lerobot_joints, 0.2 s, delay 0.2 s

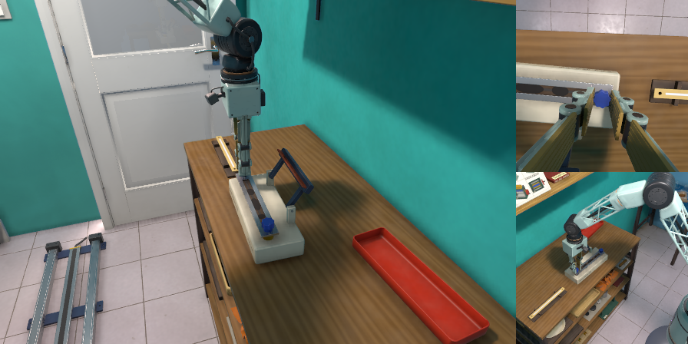R joints -20 34 98 0 48 26, 761 264 110, 0 0 -100, 10 100 0, 26. Torso joints 25. Camera 540 -580 613, 25 82 -52, 95 -31 -2
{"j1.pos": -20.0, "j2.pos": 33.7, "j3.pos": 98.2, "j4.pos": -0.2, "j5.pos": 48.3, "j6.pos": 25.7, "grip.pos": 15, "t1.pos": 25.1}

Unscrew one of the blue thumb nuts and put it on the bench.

{"j1.pos": -19.9, "j2.pos": 33.6, "j3.pos": 98.3, "j4.pos": -0.2, "j5.pos": 48.1, "j6.pos": -11.8, "grip.pos": 0, "t1.pos": 25.1}
